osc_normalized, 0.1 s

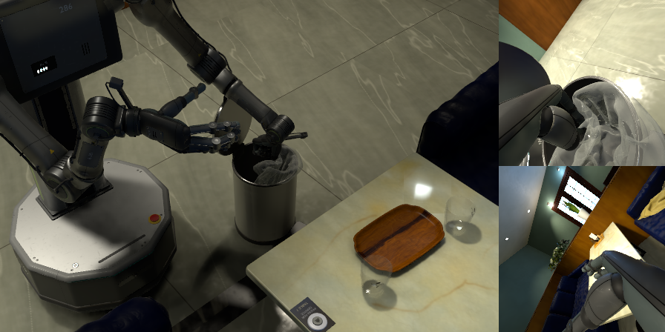R 693 108 1114, 11 99 3, 98 -10 -15, 114, tips 18 -13 147, 25 124 148, 5 125 149, -15 125 145, -33 123 122. L 302 603 345, 10 -19 -98, 91 -37 16, 0, tips 18 -46 147, 20 -64 149, 8 -52 82, -12 -49 72, -25 -48 66. Camera 1541 -482 1945, -56 45 -70, 64 77 -2

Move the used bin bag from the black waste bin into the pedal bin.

[0.000, 0.000, 0.000, 0.000, 0.000, 0.000, -1.00, 0.000, 0.000, 0.000, 0.000, 0.000, 0.000, 0.000, 0.000, 0.000, 0.000, 0.000, 0.000, 0.000, 0.000, 0.000, -0.006, -0.010, -0.096, 0.020, -0.028, 0.044, 1.00, 0.000, 0.000, 0.000, 0.000, 0.000, 0.000, 0.000, 0.000, 0.000, 0.000, 0.000, 0.000, 0.000, 0.000, 0.000]
